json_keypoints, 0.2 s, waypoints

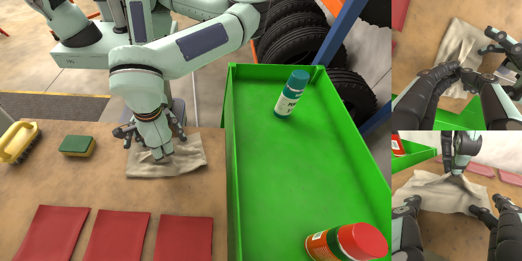R 530 262 824, 87 22 -43, 29 -95 10, 134, tips 0 -92 176, 15 91 178, -15 39 175. L 593 295 874, -8 -6 -99, -82 -57 10, 0, tips 0 7 176, 15 -5 179, -15 -4 178. Camera 872 433 1345, -60 -6 -80, -8 100 -2
{"right": {"points": [425.1, 235.0, 875.9, 507.6, 335.2, 816.7, 552.5, 188.4, 831.7], "thumb": [0.0, -92.0, 176.3], "index": [15.2, 90.5, 178.2], "middle": [-15.2, 39.1, 175.3]}, "left": {"points": [603.0, 301.5, 993.7, 584.9, 288.9, 875.3, 601.3, 300.3, 873.3], "thumb": [0.0, 6.9, 176.4], "index": [15.2, -4.9, 178.9], "middle": [-15.2, -4.0, 177.8]}}

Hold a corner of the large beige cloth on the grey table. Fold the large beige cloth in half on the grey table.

{"right": {"points": [425.0, 234.9, 872.5, 506.9, 335.5, 811.0, 552.8, 186.0, 829.1], "thumb": [0.0, -92.1, 176.3], "index": [15.2, 90.3, 177.6], "middle": [-15.2, 43.0, 177.3]}, "left": {"points": [616.7, 303.6, 1005.3, 596.1, 291.2, 887.3, 613.0, 301.6, 885.0], "thumb": [0.0, -21.3, 159.5], "index": [15.2, 19.2, 165.7], "middle": [-15.2, 17.6, 166.5]}}
